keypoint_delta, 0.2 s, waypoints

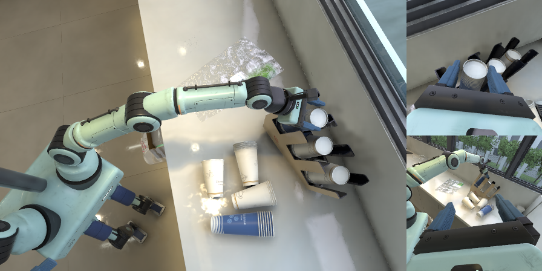R -387 612 -90, 71 16 69, 68 -43 -60, 94. L 250 727 326, 79 61 -3, -24 26 -94, 63. Camera 1009, -10 93 36, 99 10 0

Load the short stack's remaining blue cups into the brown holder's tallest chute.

R501499500 L500500500502497510497502491
